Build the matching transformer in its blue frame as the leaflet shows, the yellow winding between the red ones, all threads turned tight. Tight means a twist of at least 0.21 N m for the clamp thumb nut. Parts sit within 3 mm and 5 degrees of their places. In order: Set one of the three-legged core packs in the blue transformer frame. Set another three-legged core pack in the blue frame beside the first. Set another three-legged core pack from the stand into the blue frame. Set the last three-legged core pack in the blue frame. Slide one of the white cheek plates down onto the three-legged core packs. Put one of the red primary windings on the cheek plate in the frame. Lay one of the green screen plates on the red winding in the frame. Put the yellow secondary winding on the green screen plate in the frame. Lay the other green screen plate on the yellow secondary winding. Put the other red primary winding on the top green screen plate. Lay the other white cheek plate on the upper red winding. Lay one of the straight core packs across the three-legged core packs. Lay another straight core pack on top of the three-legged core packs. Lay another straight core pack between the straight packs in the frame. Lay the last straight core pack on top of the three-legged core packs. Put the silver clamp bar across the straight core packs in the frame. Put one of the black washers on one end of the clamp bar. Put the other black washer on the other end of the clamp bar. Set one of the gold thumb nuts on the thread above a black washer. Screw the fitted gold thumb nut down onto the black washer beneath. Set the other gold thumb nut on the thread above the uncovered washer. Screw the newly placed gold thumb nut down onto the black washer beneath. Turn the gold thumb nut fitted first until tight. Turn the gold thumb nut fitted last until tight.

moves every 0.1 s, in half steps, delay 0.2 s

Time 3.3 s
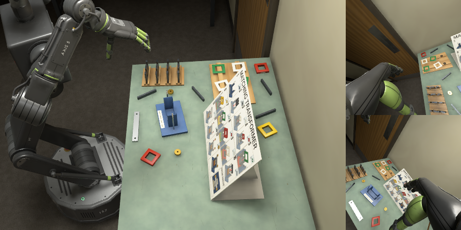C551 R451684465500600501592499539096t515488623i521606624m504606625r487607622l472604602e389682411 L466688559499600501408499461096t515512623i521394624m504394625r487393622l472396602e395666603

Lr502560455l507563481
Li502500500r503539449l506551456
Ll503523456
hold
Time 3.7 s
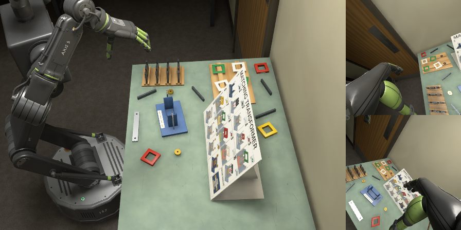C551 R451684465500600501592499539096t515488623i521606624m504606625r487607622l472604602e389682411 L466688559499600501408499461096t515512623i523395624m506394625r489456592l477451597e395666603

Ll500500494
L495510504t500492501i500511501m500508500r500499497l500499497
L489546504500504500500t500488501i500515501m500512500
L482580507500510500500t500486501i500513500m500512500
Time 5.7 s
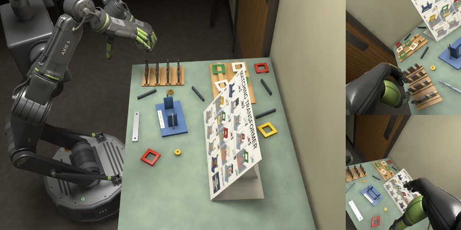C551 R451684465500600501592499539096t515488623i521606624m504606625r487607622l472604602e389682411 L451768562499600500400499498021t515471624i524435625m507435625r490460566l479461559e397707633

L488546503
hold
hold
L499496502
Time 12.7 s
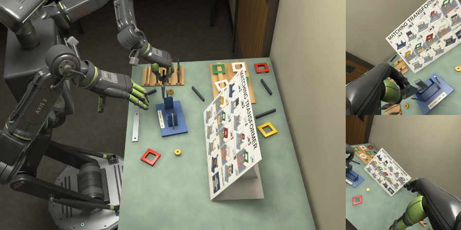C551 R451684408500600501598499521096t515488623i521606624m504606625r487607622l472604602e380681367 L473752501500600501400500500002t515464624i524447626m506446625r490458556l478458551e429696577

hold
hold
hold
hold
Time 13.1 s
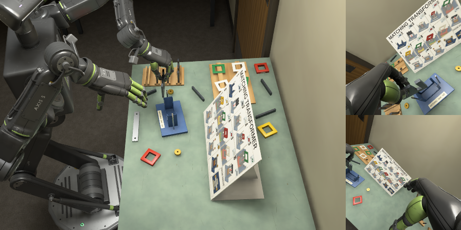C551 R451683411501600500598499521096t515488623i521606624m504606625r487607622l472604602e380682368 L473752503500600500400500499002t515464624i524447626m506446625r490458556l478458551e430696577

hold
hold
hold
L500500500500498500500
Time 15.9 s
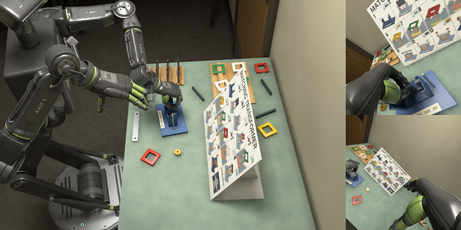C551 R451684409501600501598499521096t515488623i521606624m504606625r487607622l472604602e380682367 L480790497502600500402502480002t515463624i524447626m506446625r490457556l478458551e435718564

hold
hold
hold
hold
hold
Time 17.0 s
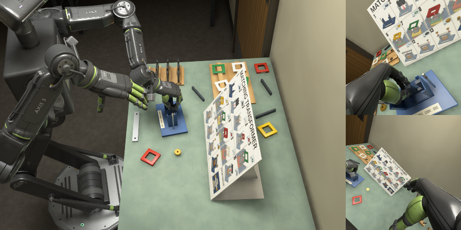C551 R451684409501600501598499521096t515488623i521606624m504606625r487607622l472604602e380682367 L480790498502600500402502480006t515466625i525445626m507444626r490457556l478458551e435718564

Lt500501500i498497499m500497500r500501504l500501504
Lt500498500r500502506l501502504
L499494502r500502505l500501506
L497484500r500501504
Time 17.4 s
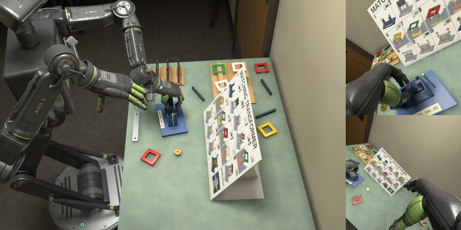C551 R451684409501600501598499521096t515488623i521606624m504606625r487607622l472604602e380682367 L480790498502600500402502480017t515470624i524438625m506438625r490458560l478460554e435718564

L497468500
L498452503r500500502
L494440518t500503500i500497500m500497500
L485432546499504502500e486452547
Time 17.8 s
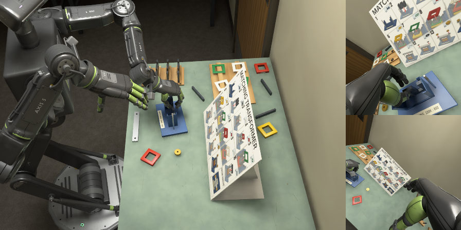C551 R451684409501600501598499521096t515488623i521606624m504606625r487607622l472604602e380682367 L480785497502600500402502480015t515468624i524438625m506438625r490459565l478461559e435715565

L478436571500508503500
L474446583502508501500
L470460591500510500500
L471474594499510502500e448480591
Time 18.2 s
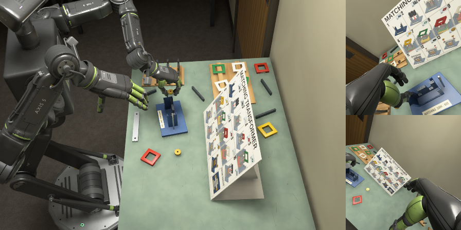C551 R451684409501600501598499521096t515488623i521606624m504606625r487607622l472604602e380682368 L477772508501600500401501483020t515471624i524436625m506435625r490459566l478461559e430706579

L471484596500510503500e441482586
L471494596500510503500e433492587
L468502597502510501500e428500581
L468510597502510501500
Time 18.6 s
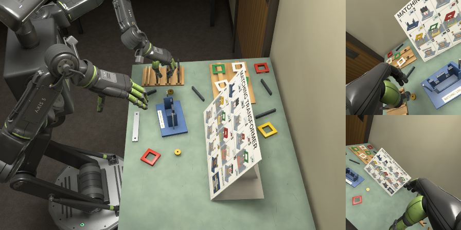C551 R451683410501600501598499521096t515488623i521606624m504606625r487607622l472604602e381682367 L471767528501600500400500490020t515471624i524435625m506435625r490459566l478461559e417703599

L470520595500510503500
L472530592499508502500
L474544586500508500500
L476558577502508501500e436524537
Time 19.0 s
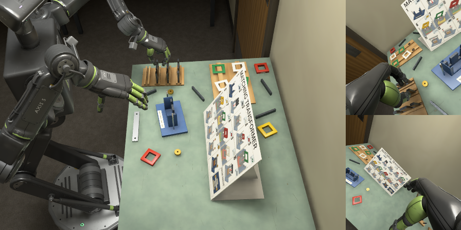C551 R451683410501600501598499521096t515488623i521606624m504606625r487607622l472604602e381682367 L465771548499600500400499498020t515471624i524435625m506435625r490459566l478461559e400706615

L482552557502506501500
L492526527
hold
hold
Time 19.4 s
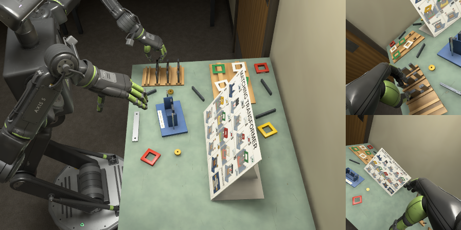C551 R451683410501600501598499521096t515488623i521606624m504606625r487607622l472604602e381682367 L461781562498600500400498503020t515471624i524435625m506435625r490459566l478461559e390710620

hold
hold
L499518502
L499540502
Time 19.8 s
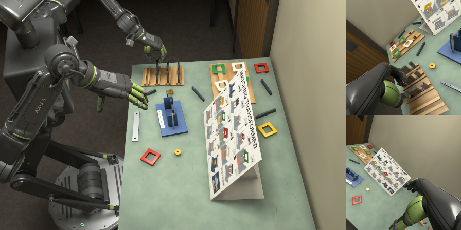C551 R451683410501600501598499521096t515488623i521606624m504606625r487607622l472604602e381682367 L461781562498600500400498503020t515471624i524435625m506435625r490459566l478461559e390710620

L499544502
L499534502
L497524500
L497514500
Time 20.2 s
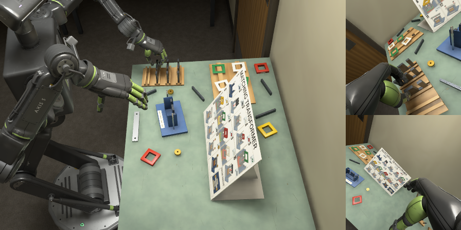C551 R451683410501600501598499521096t515488623i521606624m504606625r487607622l472604602e381682367 L461789562498600500400498503020t515471624i524435625m506435625r490459566l478461559e391714620

L499506502
hold
hold
L497498500t500496500i500504500m500505500
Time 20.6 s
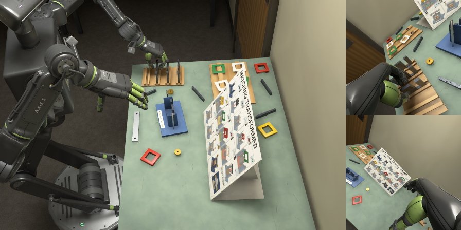C551 R451683410501600501598499521096t515488623i521606624m504606625r487607622l472604602e381682367 L461792562498600500400498503020t515471624i524435625m506435625r490459566l478461559e392716619

hold
Li500504500m500505500
Lt500497500i500504500m500505500
Lt500497500i500504500m500505500
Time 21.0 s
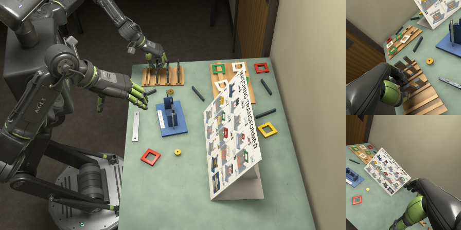C551 R451683410501600501598499521096t515488623i521606624m504606625r487607622l472604602e381682367 L461792562498600500400498503013t515467624i524439625m506440625r490459566l478461559e392716619

Li500505500m500505500
Lt500497500i500505500m500506500
Lt500501500i500505500m500501499
Li500505500
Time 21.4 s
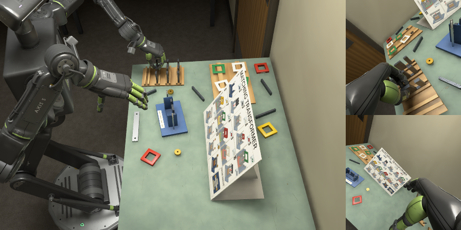C551 R451683410501600501598499521096t515488623i521606624m504606625r487607622l472604602e381682367 L461792562498600500400498503006t515465624i524444625m507445626r490459566l478461559e392716619

Lt500494498i499502499m499504498
Lt501485495i498504497m499508497r500500498l501500498
Lt502478492i497507496m499511496r500500497
Lt503478492i498509496m499510495l501499497
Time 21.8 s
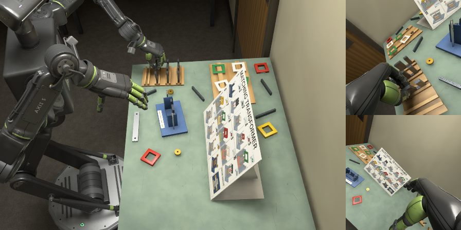C551 R451683410501600501598499521096t515488623i521606624m504606625r487607622l472604602e381682367 L461792562498600500400498503004t515465624i524446625m506446625r490459566l479461559e392716619

L497490500m499511495r500500497
L497480500r500500497l501500498
L499456502m500511494l500500498
L499432502r500500497l500500498e489462504
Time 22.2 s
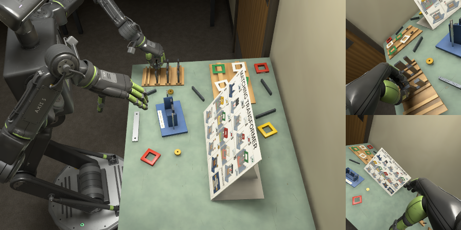C551 R451683410501600501598499521096t515488623i521606624m504606625r487607622l472604602e381682367 L461791562498600500400498503003t515464624i524446625m505446626r490459562l479460556e391715620

L497408500e486452505
L497402500t502480492r500500497l500499498e485454503
L498432499
hold
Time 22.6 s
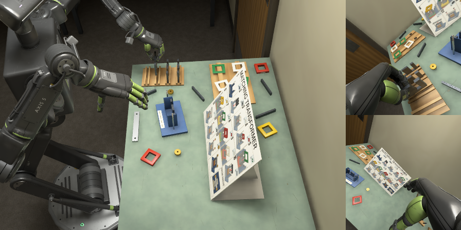C551 R451683410501600501598499521096t515488623i521606624m504606625r487607622l472604602e381682367 L461774563499600500400499502003t515464624i524446625m506447625r491460559l479460554e388706621

Lm499511494r499499498l500499498
hold
L499496502
Lt501481493r500498499
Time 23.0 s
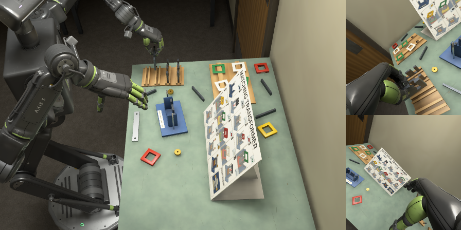C551 R451683410501600501598499521096t515488623i521606624m504606625r487607622l472604602e381682367 L461771562498600500400498502002t515464624i524446625m505447625r490459557l478459551e388705621

L495474494500498500500
L492438481
L486420456500496500500
L478434430500496500500
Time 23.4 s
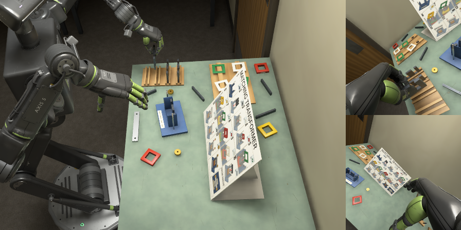C551 R451683410501600501598499521096t515488623i521606624m504606625r487607622l472604602e381682367 L460765561498600500400498502003t515464624i524446625m505447625r490457556l478459551e388703620

L474458412500496500500e558464464
L475480405500494500500e573464448
L481492400500494500500
L490498399500494500500
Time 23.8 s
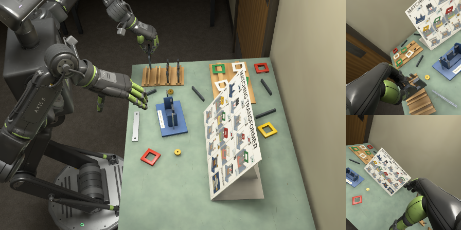C551 R451683410501600501598499521096t515488623i521606624m504606625r487607622l472604602e381682367 L456756544499600500400499498003t515464624i524446625m505447625r490457556l478459551e400695613

L506496401
L522496403500496500500e580486405
L536496407500494500500e571488401
L548496411500494500500e560496405
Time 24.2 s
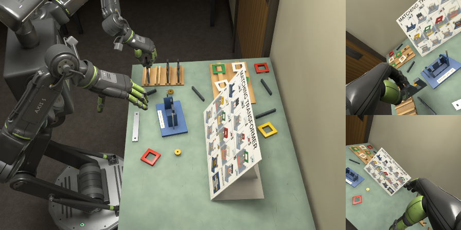C551 R451683409501600501598499521096t515488623i521606624m504606625r487607622l472604602e381682367 L457756522499600501400499494003t515464624i524446625m505447625r490457556l478459551e418692595

L555504419500496500500e550508412
L557514425500496497500e543516415
L552538436500496497500e537528422
L538564454500496497500e530544438
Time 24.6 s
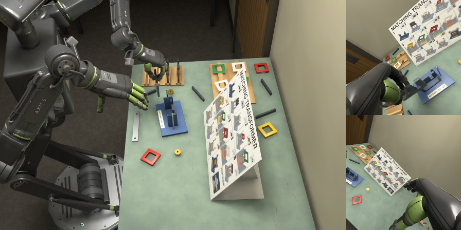C551 R451684409501600501598499521096t515488623i521606624m504606625r487607622l472604602e381682367 L469757504499600501400499490003t515464624i524446625m505447625r490457556l478459551e429693575

L521562473e520540457
L507530490498498499500t500481492m500512493
L500504503
hold
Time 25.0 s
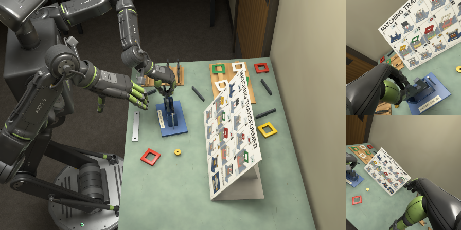C551 R451684409500600501598499521096t515488623i521606624m504606625r487607622l472604602e380682367 L475769496499600501401499488003t515464624i524446625m506447625r490457556l478459551e434700566

hold
hold
L497506500501498498500
L497514500501498496500
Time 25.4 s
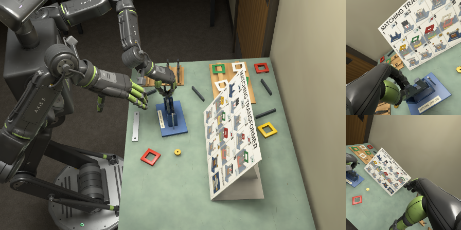C551 R451683410501600501598499521096t515488623i521606624m504606625r487607622l472604602e380682367 L475769497499600501401500488002t515464624i524446625m507447625r490457556l478459551e434700566

L497518500
L496520502
L496536502
L494554501
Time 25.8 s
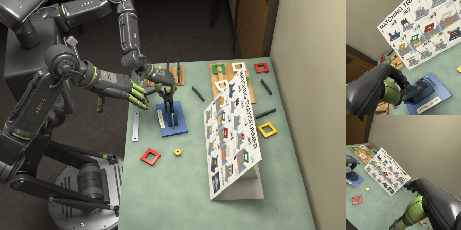C551 R451684409501600501598499521096t515488623i521606624m504606625r487607622l472604602e380682367 L475773496501600502401502487002t515464624i524446625m507447625r490457556l478459551e434703565

L494560501e505532486
L494556501
L496538502
L499518502
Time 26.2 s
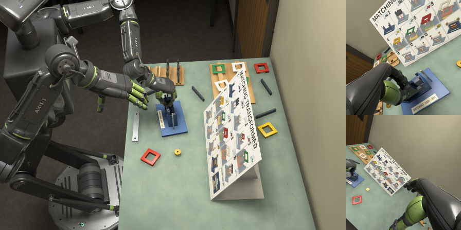C551 R451684410500600501598499521096t515488623i521606624m504606625r487607622l472604602e380682368 L474786496501600502401501487002t515464624i524446625m507447625r490457556l478459551e435710564

L499504502
hold
hold
hold
